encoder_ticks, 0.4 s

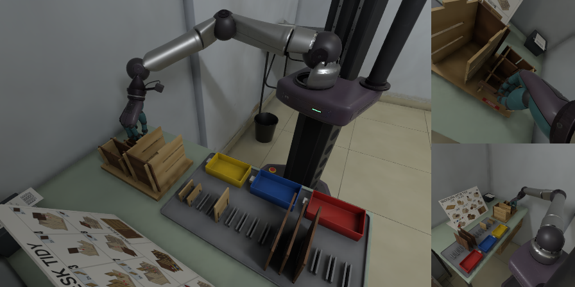R joints 64 80 67 58 -46 54 -42, 619 -311 69, -14 0 -99, 91 40 -13, 0, tips 15 41 125, 22 57 125, 3 56 124, -10 40 66, -21 39 59. Torso joints 681. Base. Camera 767 361 558, -44 -61 -66, -79 61 -5
2771,2963,2805,2710,1519,2658,1567,0,15,41,125,22,57,125,3,56,124,-10,40,66,-21,39,59,681,0,0,2048

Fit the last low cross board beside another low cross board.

2776,2961,2804,2720,1519,2654,1569,0,15,52,121,21,51,123,4,51,122,-10,40,66,-21,39,59,681,0,0,2048
